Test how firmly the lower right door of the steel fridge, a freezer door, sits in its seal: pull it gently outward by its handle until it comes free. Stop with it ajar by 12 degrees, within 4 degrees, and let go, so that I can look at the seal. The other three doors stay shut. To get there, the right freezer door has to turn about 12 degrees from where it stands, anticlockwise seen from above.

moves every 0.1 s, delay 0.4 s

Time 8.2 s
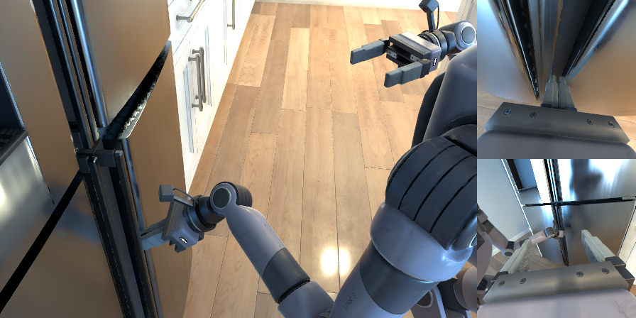C538 R562595440410511458458500591094e658639440 L451665393418557505505499600005e535646330

L513500501499497500500
L511500501499498500500
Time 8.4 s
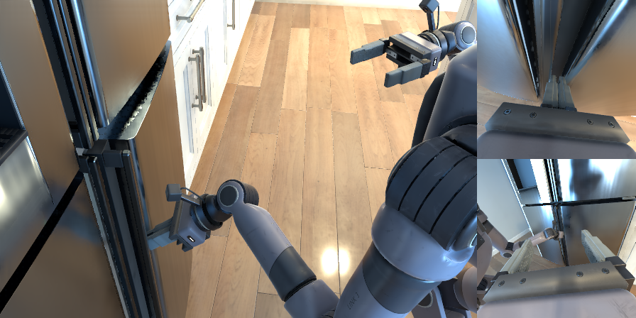C538 R562595440410511458458500591094e658639440 L455665393418557502502499600005e538647331

L509500501499499500500
L506500501
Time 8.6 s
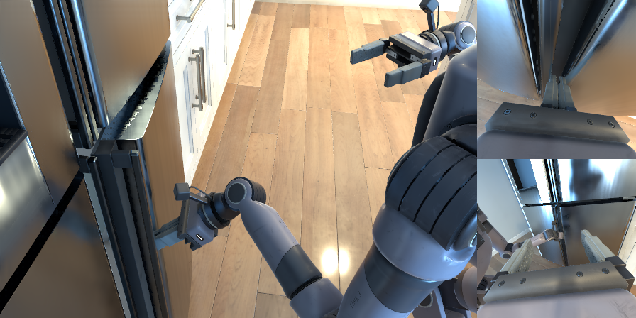C538 R562595440410511458458500591094e658639440 L458665393418557499499499600005e539647332

L504500501499500500500
hold
